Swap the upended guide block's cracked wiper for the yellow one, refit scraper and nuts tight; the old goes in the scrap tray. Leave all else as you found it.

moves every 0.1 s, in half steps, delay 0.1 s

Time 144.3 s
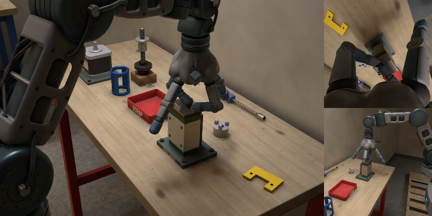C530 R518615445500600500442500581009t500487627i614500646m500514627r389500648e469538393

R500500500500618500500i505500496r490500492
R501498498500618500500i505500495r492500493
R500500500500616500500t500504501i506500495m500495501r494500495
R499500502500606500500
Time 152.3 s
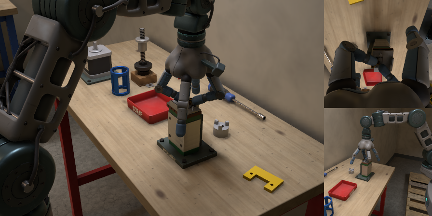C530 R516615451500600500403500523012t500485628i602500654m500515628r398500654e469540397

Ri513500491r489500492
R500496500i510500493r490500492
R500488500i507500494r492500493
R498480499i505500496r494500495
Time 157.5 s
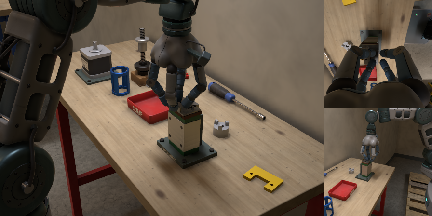C530 R509608447500600500403500523025t500478657i521500657m500521657r478500657e463535391

R500504500
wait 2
Rt500504500i496500500m500496500r504500500
hold
Rt500505500i496500500m500495500
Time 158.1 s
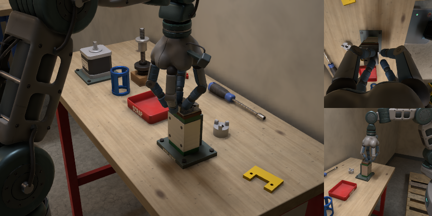C530 R509608447500600500403500523023t500479657i521500657m500521657r479500657e463535391

Rt500505500i496500500m500495500r504500500
Rt500505500i496500500m500495500r504500500
Rt500505500i496500500m500495500r504500500
Rt500505500i496500500m500495500r504500500
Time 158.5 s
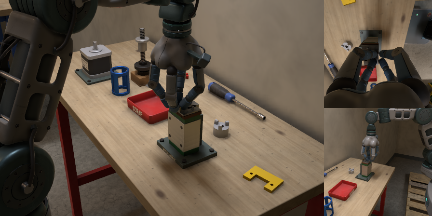C530 R509608447500600500403500523013t500484657i517500657m500516657r483500657e463535391

Rt500505500i496500500m500499500r504500500
Rt500499500i498500500r504500500
Rt500504498i495500498m500493497r504500498
Rt500511493i484500490m500481489r515500491
Rt500519489i474500483m500472482r524500484
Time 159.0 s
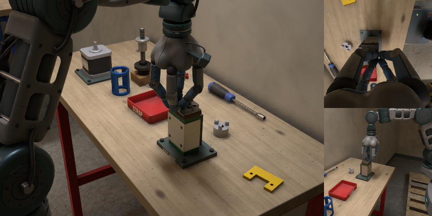C530 R509608447500600500403500523007t500487658i514500658m500513658r487500657e463535391

Rt500520488i472500481m500471480r526500482
Rt500518489
Ri474500483m500473482
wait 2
R500496500
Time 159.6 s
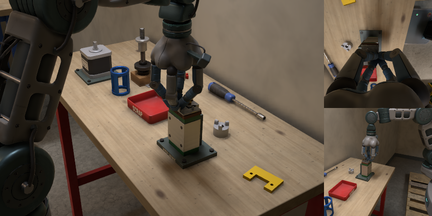C530 R509608447500600500403500523003t500489656i512500656m500511657r489500656e463535391

R500490500
R500484500
R500480500
R500476500
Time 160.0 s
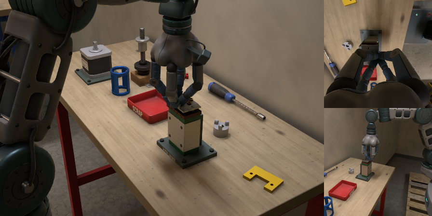C530 R509606447500600500403500523003t500489656i512500656m500511657r489500656e463535391

R497474501
R482476509
R464482520
R434490536500500500500
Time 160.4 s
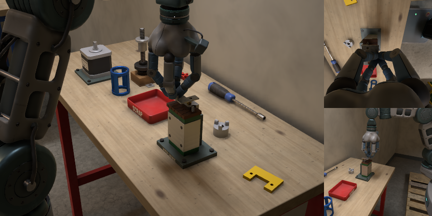C530 R506601448500600500403500523003t500489656i512500656m500511657r489500656e462534391

R413498550e470496507
R402512557
R405528554
R425560544
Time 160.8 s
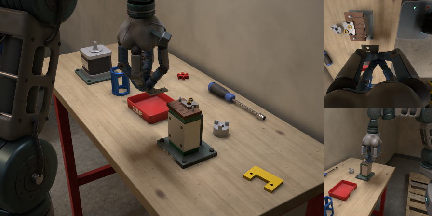C530 R488602459500600500403500523003t500489656i512500656m500511657r489500656e456533394

R447590529
R464608520
R472612516
R477604512
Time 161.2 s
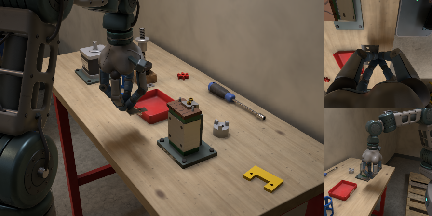C530 R476622465500600500403500523003t500489656i512500656m500511657r489500656e454534399

R485590508
R492564504e505522518
R497536501
R501514498
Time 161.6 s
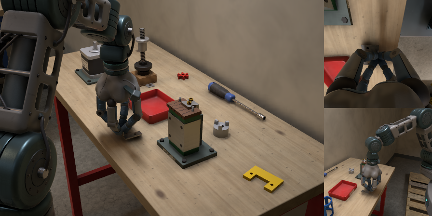C530 R473639467500600500403500523003t500489656i512500656m500511657r489500656e455540406

R503504499
hold
hold
hold
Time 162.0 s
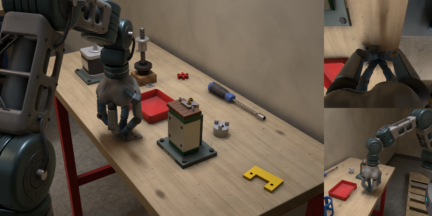C530 R474640467499600500403499523003t500489656i512500656m500511657r489500656e455540406

hold
R500500500t500509495i486500492m500486492r513500492
Rt500499500i501500500m500499500r501500500
Rt500498500i502500500m500502500r498500500
Rt500496500i504500500m500504500r496500500
Rt500494500i505500500m500506500r494500500
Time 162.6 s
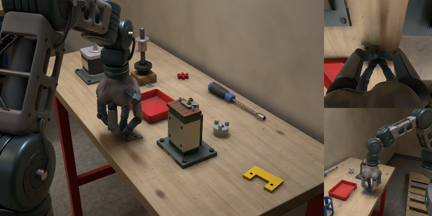C530 R474640467500600500403499523007t500487657i514500657m500513657r487500657e455540406

Rt500493500i506500500m500507500r493500500
Rm500505500r495500501
Rt500498501i502500501m500502500r498500501
hold
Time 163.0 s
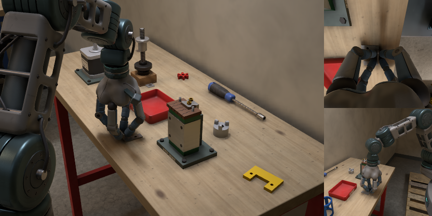C530 R474640467499600500403499523021t500480657i520500657m500520657r480500657e455540406

Rt500501500i499500500m500498500r501500500
R500498500m500500501
R500494500
R500486500m500501500
R500480500
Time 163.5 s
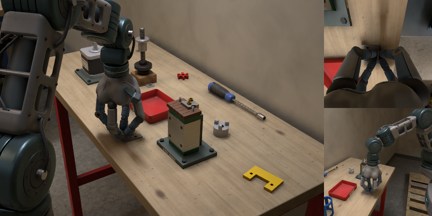C530 R474639467500600500403500523020t500481657i519500657m500520658r481500657e455539406

R502472501t500487500i513500500m500512499r488500500
R504458499t500475501i525500501m500524500r476500501
R510438495t500467500i533500500m500532500r467500500
R518414491i525500500m500525500
